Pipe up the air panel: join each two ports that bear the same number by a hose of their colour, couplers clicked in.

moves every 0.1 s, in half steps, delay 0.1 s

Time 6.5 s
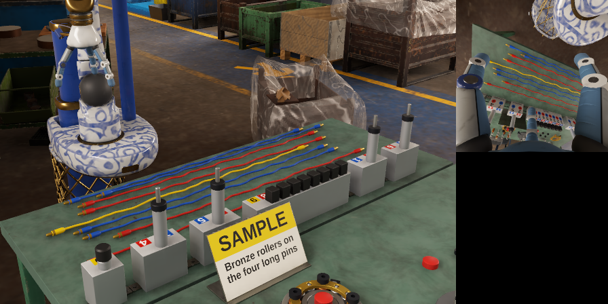C524 R401606619500600501586499551142t500418647i571541647m429541647e384553697

hold
R499504494500510500500t500506500i495497500m505497500
R498510486500524500500t500512500i490494500m510494500
R499514480502534500500t500511500i490494500m510494500
R499516480502536502500t500509499i491495499m509495499
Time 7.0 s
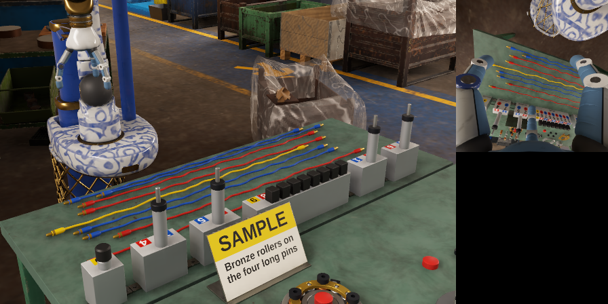C524 R401607617500600501590499543135t500424647i565538647m435538647e384553696

R497516480502536502500t500506500i491495500m509495500
R497516480502536500500t500505500i490495500m510495500
R497516480502536500500t500506500i490494500m510494500
R497516480502536500500t500507500i490494500m510494500
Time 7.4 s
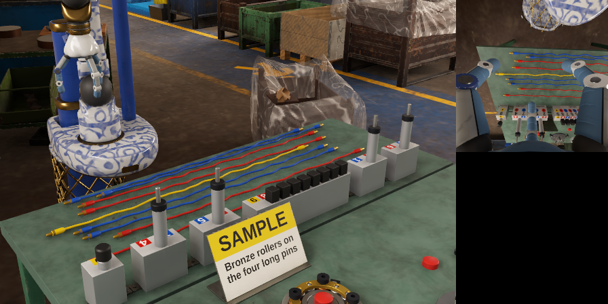C524 R400611613500600503599499516110t500435647i554531647m446531647e386553691

R499514480500536500500t500508500i490494500m510494500
R499514480500536500500t500508500i490494500m510494500
R499516480502536500500t500508500i490494500m510494500
R497516480502536500500t500508500i490494500m510494500
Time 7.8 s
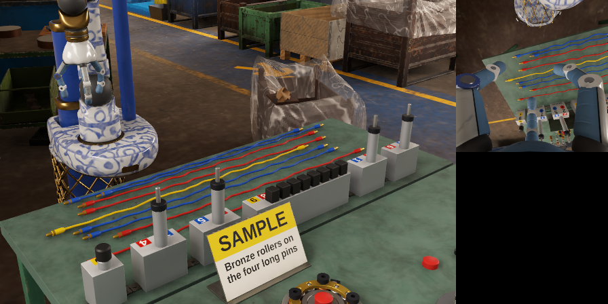C524 R400614608501600504599500488086t500444647i542524647m458524647e387553686

R497516480502534500500t500508500i489494500m511494500
R497514482502534498500t500510500i489494500m511494500
R497516480500536498500t500512500i489494500m511494500
R497516480500536500500t500512500i489494500m511494500
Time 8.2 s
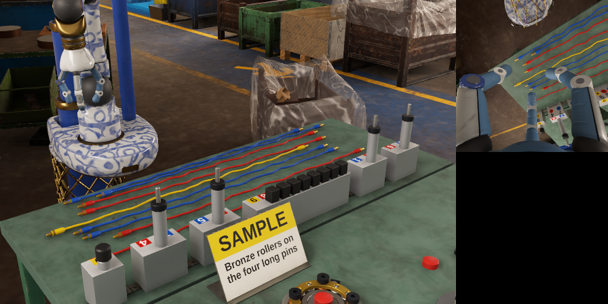C524 R399618603503600505591499459056t500456647i528516647m472516647e388553681

R497516482502536500500t500512500i493496500m507496500
R497514480502536498500t500513500i495497500m505497500
R497514480502536498500t500513500i496498500m504498500
R499514480500536498500t500502499i497498499m503498499
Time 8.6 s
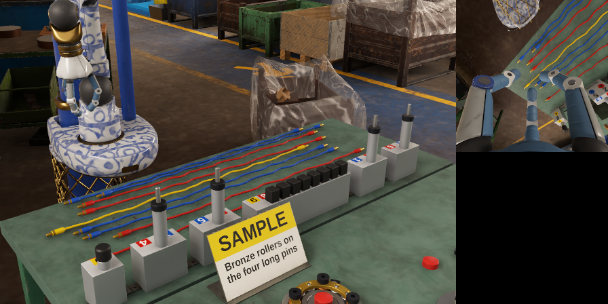C524 R399622599505600506576500435032t500472647i519511647m481511647e388554677

R499516482500536498500t500512494i481489490m519489490
R497516482502534498500t500503500i499499500m501499500
R497516480502534498500t500509497i490494495m510494495
R497516480500536498500t500519490i480488484m520488484
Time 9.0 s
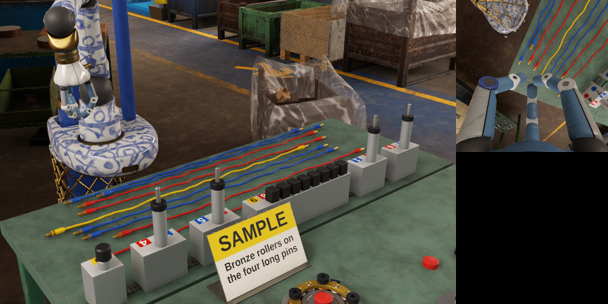C524 R399625595508600505555500417012t500481645i510506644m490506644e389555673

R497514482500536498500t500499502i507504503m493504503
R497514482500536498500
R497516480500536498500
R499516480500536498500
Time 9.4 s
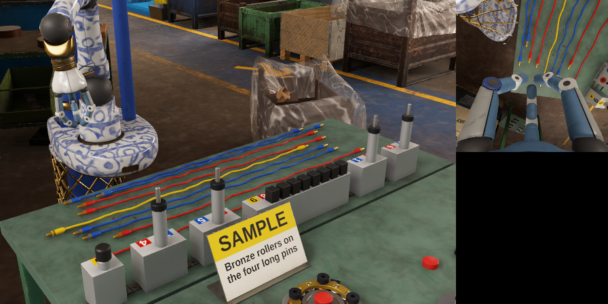C524 R398629590510599503530500405017t500482646i514508645m486508645e389556670

R499514480500536498500
R497514480500536498500
R497516482500536498500
R499516482500534498500
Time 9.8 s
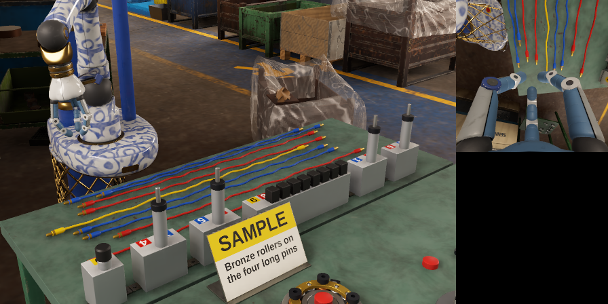C524 R398632586512599501506500400023t500480647i517510647m483510647e390557666

R499514482500534498500
R497514480498536498500
R497514480498536498500
R497516482499536496500
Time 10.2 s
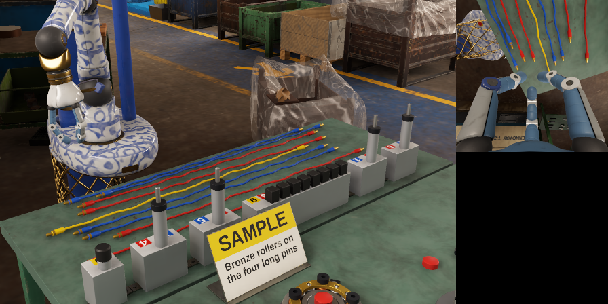C524 R398635582513599497478500402023t500480647i517510647m483510647e391557664

R497516482499536496500
R497516480498536498500
R499514482498536498500
R499514482498536498500
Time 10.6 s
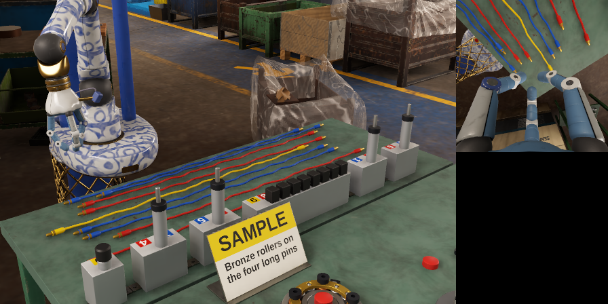C524 R397639577513599492449500414023t500480647i517510647m483510647e391558661

R497516482498536498500
R497516482498536498500
R499514480498536498500
R499514480498534498500
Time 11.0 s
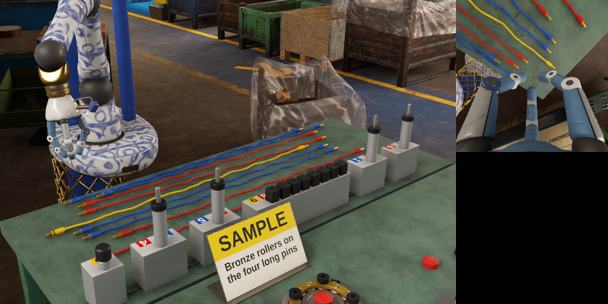C524 R397642573512599488430500429023t500480647i517510647m483510647e393559659

R497516482498534500500
R497516482498536500500
R499514482498536498500
R499514480498536498500
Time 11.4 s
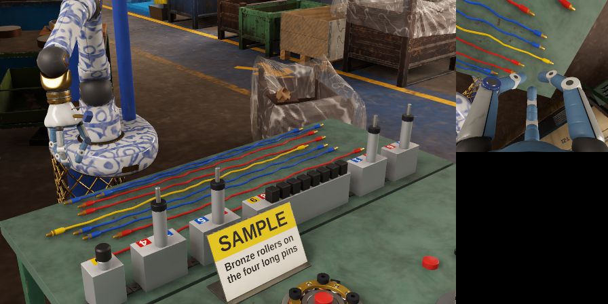C524 R396646569508598484411500454023t500480647i517510647m483510647e395561657

R499516480498536498500
R499516482496536501500
R497516482498536500500
R499514480498536498500
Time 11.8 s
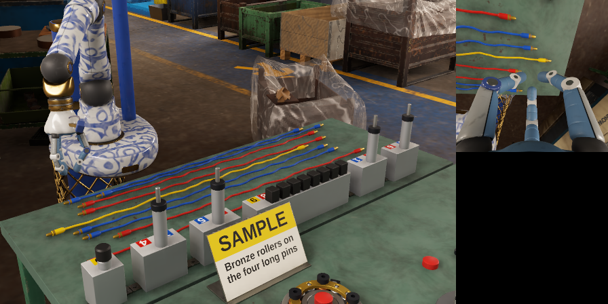C524 R396650564504598481402500480023t500480647i517510647m483510647e397562654

R499514480496536501500
R499514482496534501500
R499516482498534500500
R499516480498536500500
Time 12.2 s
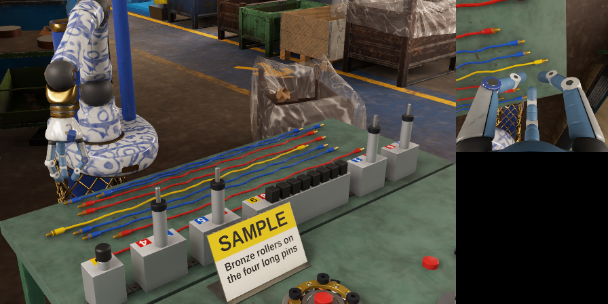C524 R395653560499598479400500504023t500480647i517510647m483510647e401565650

R499516480498536500500
R499514482498536500500
R499514480496536501500
R499516480496536501500
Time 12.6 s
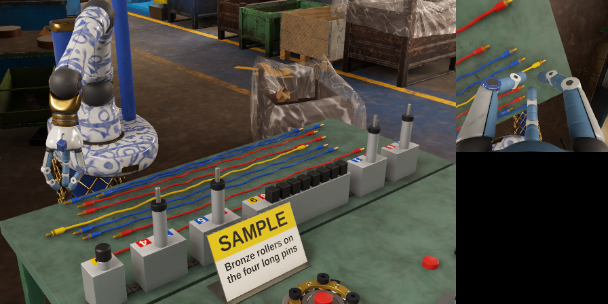C524 R395657555492597479406500535023t500480647i517510647m483510647e406569646

R500512486498526500500
hold
hold
hold
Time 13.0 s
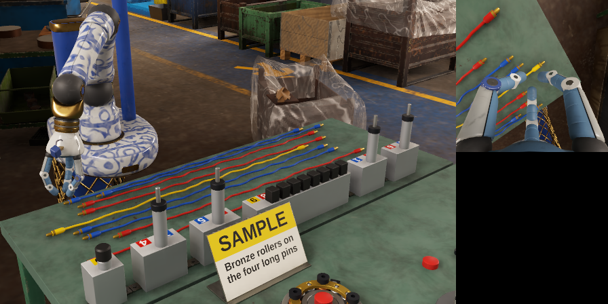C524 R395659553489597479413500549023t500480647i517510647m483510647e409572643

hold
R499506492498516502500
R497514482498532502500
R499516478498536500500
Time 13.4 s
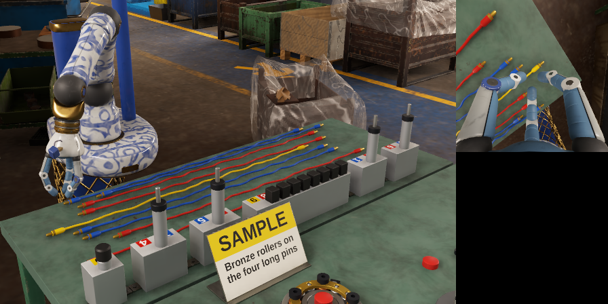C524 R395659552487597479415500553023t500480647i517510647m483510647e410573642

R499516480498536500500
R499516482498536502500
R499514482498532502500
R500508488498520500500
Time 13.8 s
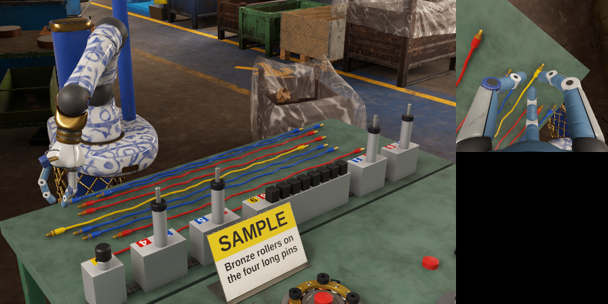C524 R394663547480597484435500576023t500480647i517510647m483510647e415580636

R499502496
hold
hold
B503500502
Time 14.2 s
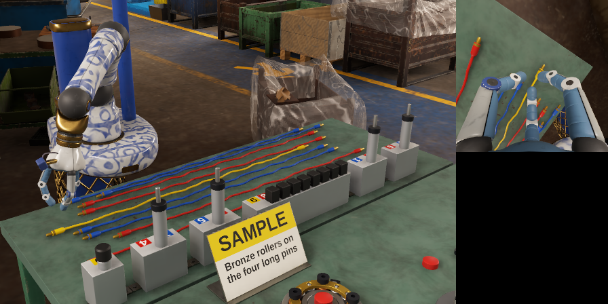C524 R394664546479597484440500580023t500480647i517510647m483510647e416582634

B510500509
B520501518
B528502525
B532502527
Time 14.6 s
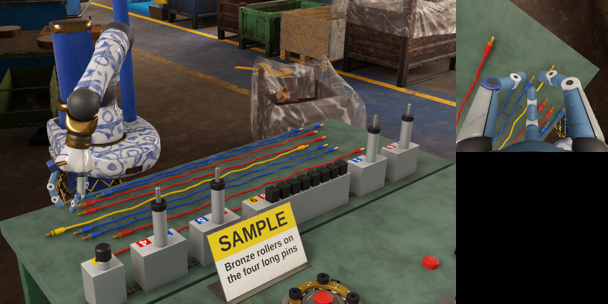C524 R403664542480597483437501578023t500480647i517510647m483510647e421582632

B530502526
B524501522
B515501514
hold
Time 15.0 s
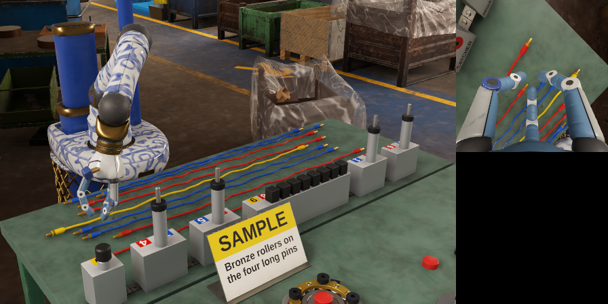C524 R423664534481597482431500573023t500480647i517510647m483510647e434582625

hold
hold
hold
hold
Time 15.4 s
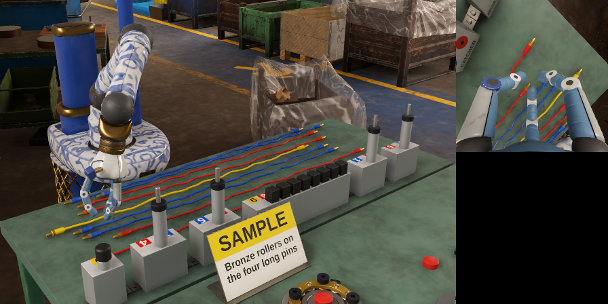C524 R423664534481597482431500573023t500480647i517510647m483510647e435582624

hold
R501518492500504500500
R501538480500506500500
R502558469500510500500
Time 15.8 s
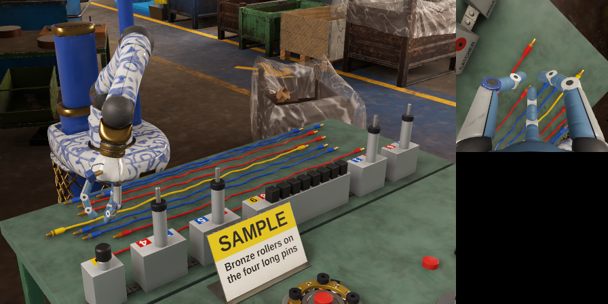C524 R423665534481597482432500573023t500480647i517510647m483510647e435583623

R501570467500512500500
R500574472500512500500
R501568480500510498500
R500552488498506500500
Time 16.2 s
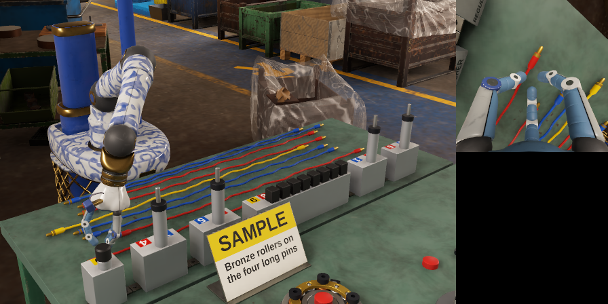C524 R423682526479597485439499580023t500480647i517510647m483510647e437595614

R501536496498502500500
R502516500
hold
R500510498m495501503
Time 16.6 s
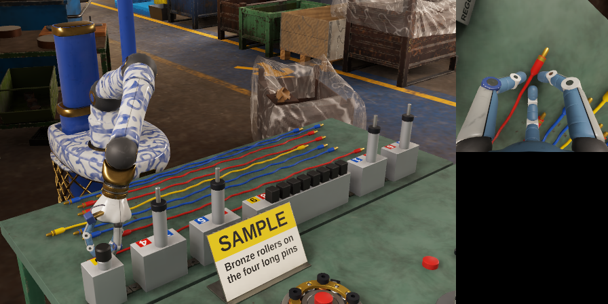C524 R424687526479597484441500581020t500480647i517510647m487509644e438600612

Rm494501503
Rt500503500i497498500m496500503
Rt500505500i495497500m499499503
R498512498
Rt500505500i495497500m500498502
Rt500504500i495497500m500498502
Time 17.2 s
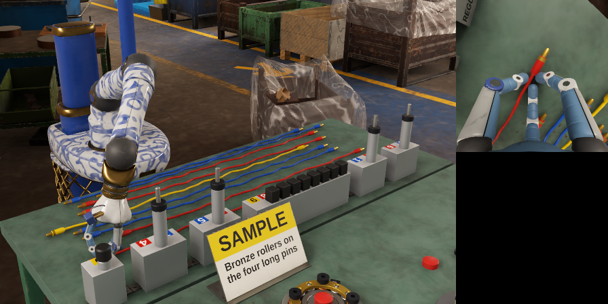C524 R424687525479597484441501581013t500485646i513508647m490508645e438600612

Rt500504501i495497500m500498502
Rt500505500i495497499m501498501
Rt500505500i494497499m501497501
R496514503t500507499i494496499m502497501
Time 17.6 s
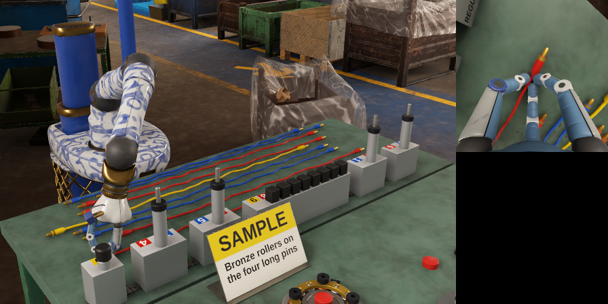C524 R424687525480597483441501580006t500487647i509506648m492507646e438600612

Rt500503499i494496499
Ri493495498m503496500
Rt500512494i487492492m509493494
R496512501t500529482i468481471m528482475
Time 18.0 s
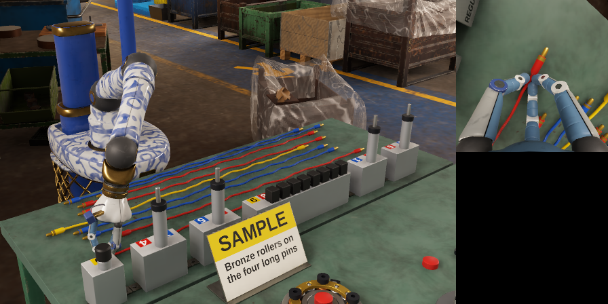C524 R424687525480596483441501581003t500487648i507504649m494505647e438599612

R496494503t500542466i456475444m540476450
R500470502t500544460i454473433m539475444
R510446503t500543463i455474438m537476450
R519438505t500538469i457476448m534477459
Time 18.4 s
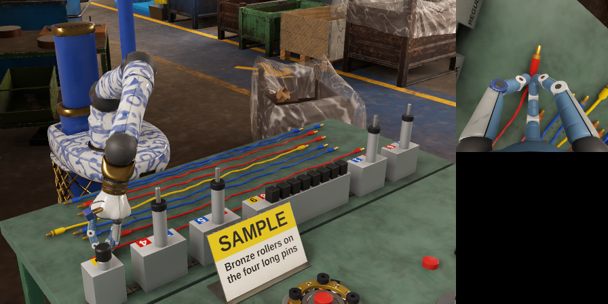C524 R424683525479597484441500581000t500489647i507504648m498504644e437598613

R513460504t500534475i461478458m530480468
Rt500529481i466480467m525483476
R500498500t500525485i470483474m520485482
hold
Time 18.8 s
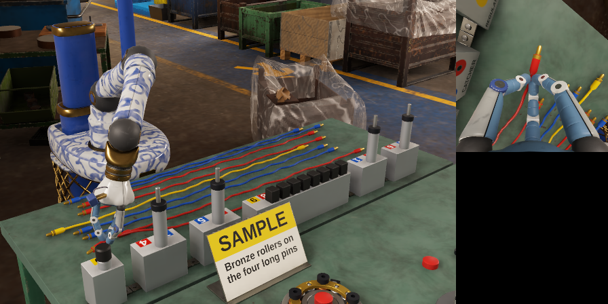C524 R426676526479597484441500581000t500489647i507504648m498504644e438595615

hold
hold
R513484520500486500500
R526468541498472500500
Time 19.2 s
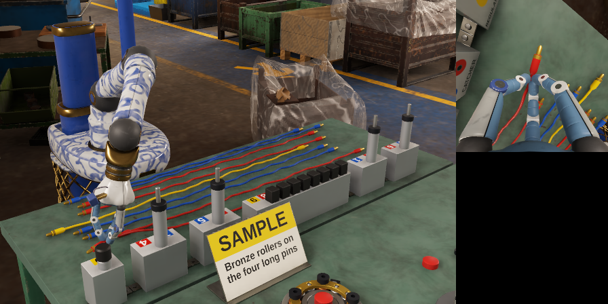C524 R427676527479597484440500580000t500488647i507504648m498504644e438595615

R532464554498466500500
R534468556498464500500
R536472555498464500500
R535474558498464500500
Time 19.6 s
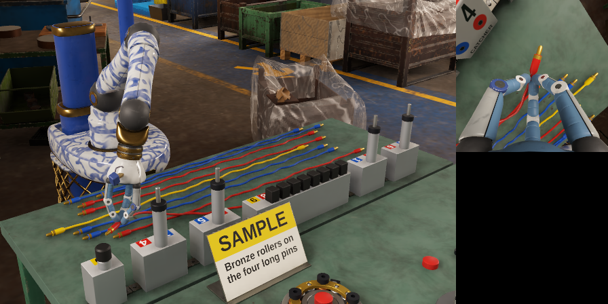C524 R434668538484596477421502561000t500488647i507504648m498504644e439582627

R537480559500464498500t500529481i466480468m524483477
R537484561500464498500t500533476i462478460m528480470
R535488562498464500500t500537472i459476453m532478464
R537492561498464498500t500540467i456475445m535477456
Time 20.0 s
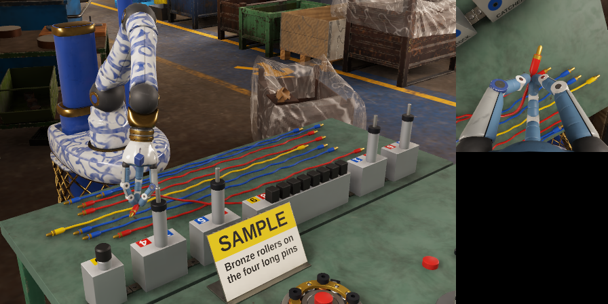C524 R442664551492596472407503536000t500489647i507504648m498504644e435571640

R539494561500464498500t500542463i455474438m537475450
R539498559500464498500t500544460i454474433m538475446
R540502557500464498500i454474434
R544502554500464498500
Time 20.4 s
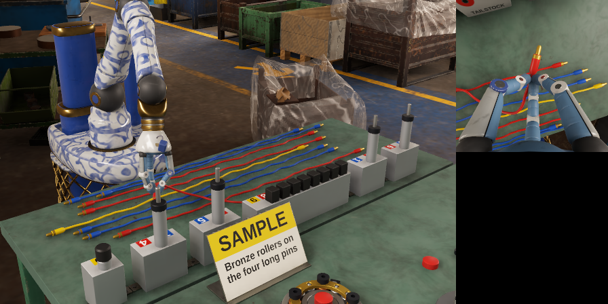C524 R450663563501595469401505512000t500489647i506504648m498504644e430563650

R551506545500464498500
R557510530500464498500
R556516498500464498500
R554522470499464496500
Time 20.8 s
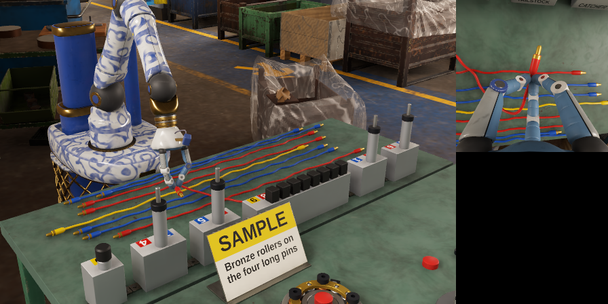C524 R463665573511595470402506481000t500489647i506504648m498504644e427561654

R550530454499466496500t500541466i456475442m536476454
R543536449499472496500t500543461i454474434m538475447
R536540454500484498500
R527538464498494498500
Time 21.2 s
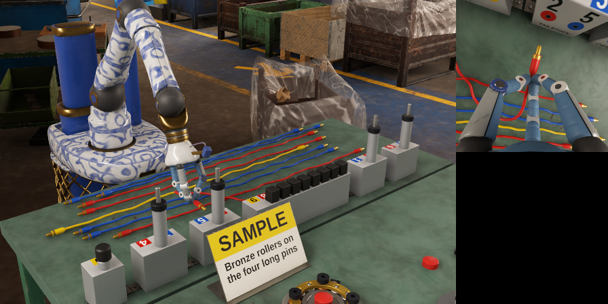C524 R473671564519595474408507460000t500489647i506504648m498504644e431567642

R515524480
hold
Rt500542463i455474438m537475450
Rt500538469i457476448m534477459
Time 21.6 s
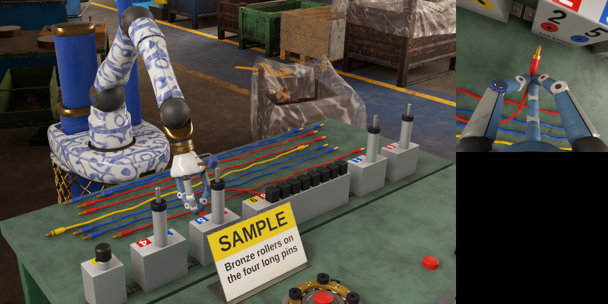C524 R477676559520594473410508458000t500489647i506504648m498504644e435572637

Rt500534475i461478458m530480468
R503500490500502498500t500529481i466480467m525483476
R508502473499506496500t500525485i471483474m520485482
R512504470
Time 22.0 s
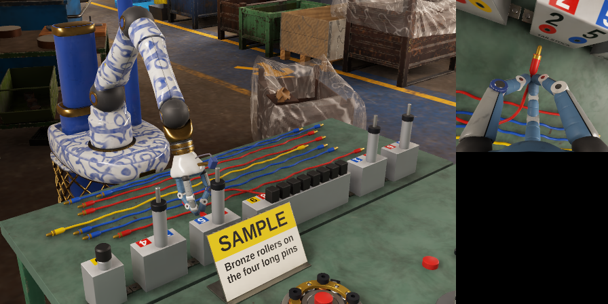C524 R477676559521594473409508458000t500489647i506504648m498504644e435572636

R513502478498502498500
R510500484
R508500487
R508500489
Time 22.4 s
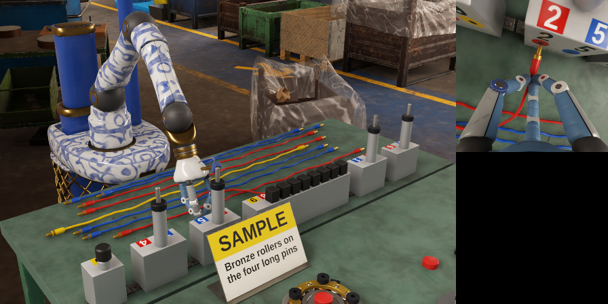C524 R480677553521593472409509460000t500489647i507504648m498504644e437575633

R509498491
R507498491
R507500489
R507500489t500529481i466480468m525482477
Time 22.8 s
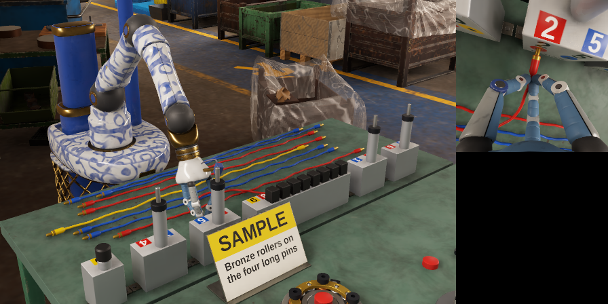C524 R481677551521594472409509460000t500489647i507504648m498504644e438577632

R507500493t500533477i462478460m529480470
Rt500536473i459476453m532478464
Rt500539468i457474445m535476457
Rt500543461i454473434m538475447
R505498493
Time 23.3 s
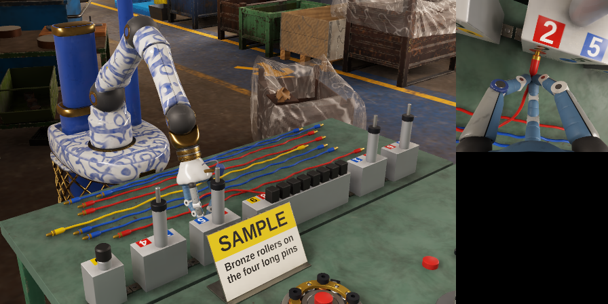C524 R482677550521594472409509460000t500489647i506504648m498505644e438578631

R508498489
R514500484
R517502479
R517502479m538474447
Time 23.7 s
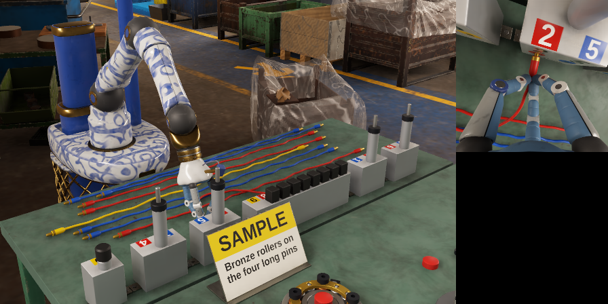C524 R482677550521594472409509460000t500490647i506504648m498505643e439579631

R516500482
R512496486
hold
R509498491
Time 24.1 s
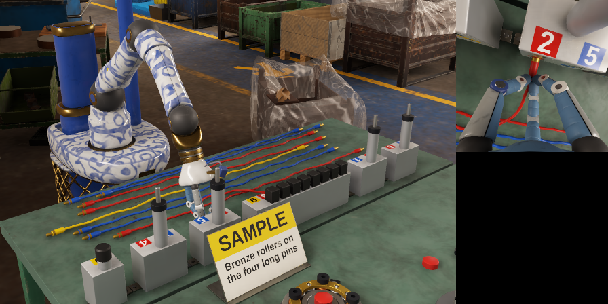C524 R483677548521594473409509460000t500490647i506504648m498505643e440580630

R502498498
R496500503
R495498505
R497498505
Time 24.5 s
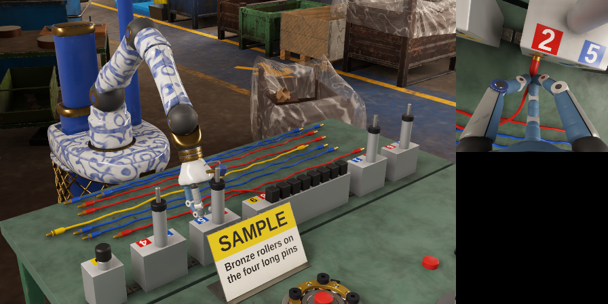C524 R483677549521594472409509460000t500489647i506504648m498505643e439579631

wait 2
Rt500541465i456474440m537475452
Rt500530477i465479461m527481470
Rt500508493i489493488m504494494
Rt500493500i509505498m487504503
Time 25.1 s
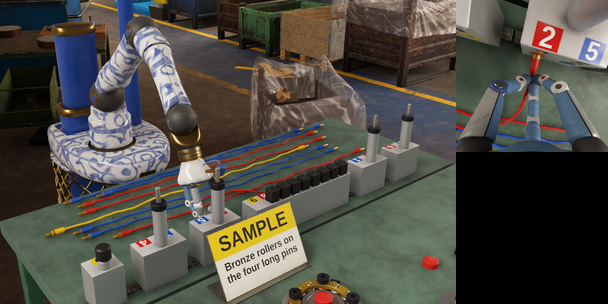C524 R483677550522593472409509460000t500489647i506504648m498505643e439578631

Rt500491500i511506499m484506504
Rt500491501i511508500m481507506
Rt500495501i506504501m485506504
Rt500499500m489504502
